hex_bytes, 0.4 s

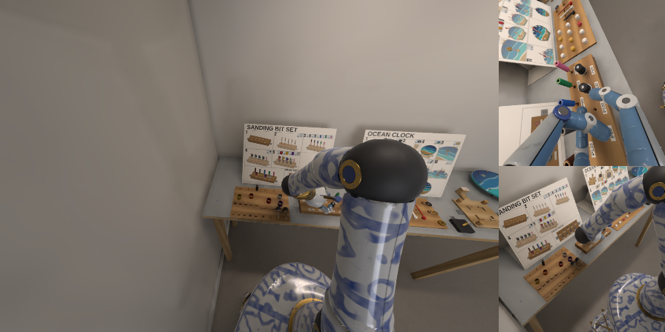R 330 609 377, 74 65 17, -54 73 -42, 32, tips 0 29 103, 19 10 146, -19 11 146. Base. Camera 1541, 0 72 69, 100 0 0

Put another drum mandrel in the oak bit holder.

70494D5D049C79A487C6D800800800800800800800800800800800800
